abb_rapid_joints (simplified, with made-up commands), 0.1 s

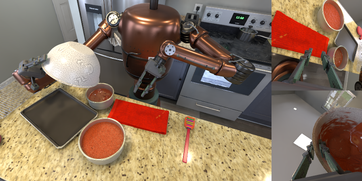R joints 38 40 -5 64 -18 82 48, 627 -303 364, 6 82 56, -62 47 -63, 18. L joints 67 59 -49 133 -112 78 93, 447 54 136, 43 -36 -83, 2 -91 41, 37. Torso joints 424. Camera 1029 175 712, -70 -18 -70, -28 96 4
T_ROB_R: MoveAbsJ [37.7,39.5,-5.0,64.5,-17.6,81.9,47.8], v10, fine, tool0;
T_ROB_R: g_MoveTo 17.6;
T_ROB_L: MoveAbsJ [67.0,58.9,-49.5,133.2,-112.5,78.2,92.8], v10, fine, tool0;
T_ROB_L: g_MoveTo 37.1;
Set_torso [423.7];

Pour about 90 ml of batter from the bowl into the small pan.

T_ROB_R: MoveAbsJ [35.7,37.9,-4.1,65.8,-15.1,77.6,51.6], v80, fine, tool0;
T_ROB_R: g_MoveTo 0.5;
T_ROB_L: MoveAbsJ [67.0,58.9,-49.5,133.3,-112.5,78.2,92.8], v10, fine, tool0;
